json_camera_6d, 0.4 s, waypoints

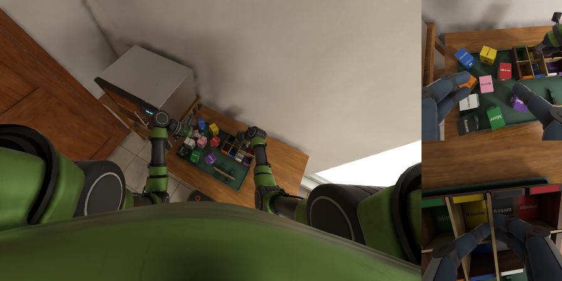R 213 28 1014, 12 40 91, 85 43 -30, 0, tips 0 -8 145, 12 8 146, -12 8 146. L -78 -60 817, 40 -7 91, 74 61 -27, 58, tips 0 38 146, 12 -37 146, -12 -37 146. Base. Head 5 66. Camera 1017, 0 -41 -91
{"right": {"position": [0.213, 0.028, 1.014], "rotation": [0.516, -0.805, 0.293, 0.849, 0.434, -0.302], "gripper": 0.000, "thumb": [0.000, -0.008, 0.145], "index": [0.012, 0.008, 0.146], "middle": [-0.012, 0.008, 0.146]}, "left": {"position": [-0.078, -0.060, 0.817], "rotation": [0.539, -0.788, -0.296, 0.743, 0.611, -0.274], "gripper": 0.058, "thumb": [0.000, 0.038, 0.146], "index": [0.012, -0.037, 0.146], "middle": [-0.012, -0.037, 0.146]}, "base": [0.000, 0.000, 0.000], "head": [0.087, 1.152]}

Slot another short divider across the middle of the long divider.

{"right": {"position": [0.215, 0.030, 1.026], "rotation": [0.517, -0.782, 0.349, 0.851, 0.427, -0.304], "gripper": 0.000, "thumb": [0.000, 0.006, 0.138], "index": [0.012, -0.004, 0.141], "middle": [-0.012, -0.003, 0.141]}, "left": {"position": [-0.077, -0.060, 0.817], "rotation": [0.539, -0.788, -0.296, 0.743, 0.611, -0.275], "gripper": 0.058, "thumb": [0.000, 0.038, 0.146], "index": [0.012, -0.037, 0.147], "middle": [-0.012, -0.037, 0.147]}, "base": [0.000, 0.000, 0.000], "head": [0.087, 1.151]}
